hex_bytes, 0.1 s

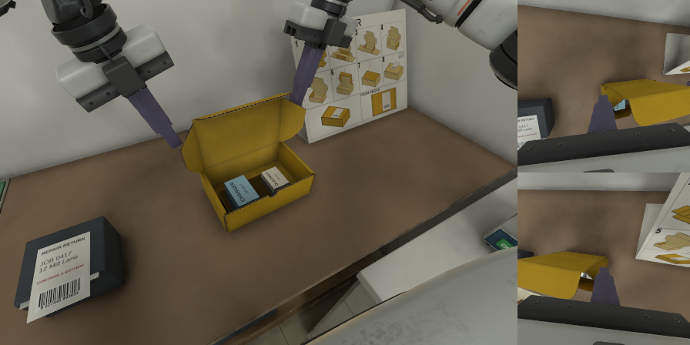R 84 264 469, -23 97 -12, 87 26 42, 0. L -156 265 331, 21 97 14, 80 -25 54, 0. Base. Camera 439, 0 73 68, 100 0 0

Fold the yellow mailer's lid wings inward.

800800800800800800FFB800800800800800800FFF800800800
